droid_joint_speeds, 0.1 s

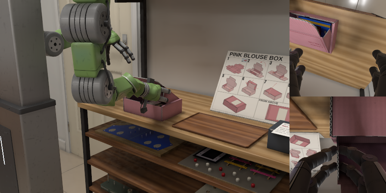R joints -27 -45 39 89 -46 -33 -23, 493 -98 886, 93 4 -37, -5 100 -3, 0, tips 18 -6 146, 18 7 146, -18 6 146, -18 -7 146. L joints 4 -35 86 69 61 -133 -30, 484 175 1007, 26 -19 -95, -16 96 -23, 126, tips 19 73 147, 18 -74 146, -18 -74 146, -18 74 146. Torso joints 755. Base. Camera -553 -923 1266, 72 64 -28, 67 -75 -1

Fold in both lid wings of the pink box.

[0.00, 0.01, -0.02, -0.01, -0.02, 0.01, 0.02, 1.00, 0.000, 0.000, 0.000, 0.000, 0.000, 0.000, 0.000, 0.000, 0.000, 0.000, 0.000, 0.000, -0.12, 0.05, 0.00, 0.06, 0.59, -0.17, 0.56, 0.00, 0.000, 0.000, 0.000, 0.000, 0.000, 0.000, 0.000, 0.000, 0.000, 0.000, 0.000, 0.000, 0.006, 0.000, 0.000, 0.00]
